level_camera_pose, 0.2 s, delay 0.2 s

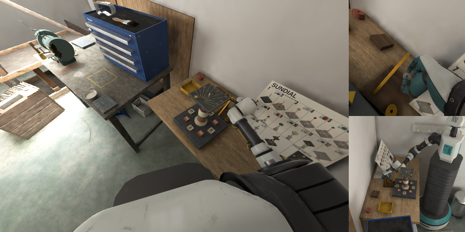R 382 624 488, -3 99 17, 56 -12 82, 8, tips 18 30 107, 18 61 107, 6 44 65, -10 42 58, -22 41 52. Base. Camera 679, 0 82 57, 100 0 0
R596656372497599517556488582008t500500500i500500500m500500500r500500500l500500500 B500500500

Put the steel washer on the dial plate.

R594634376482598509544500590000t500502498i501496499
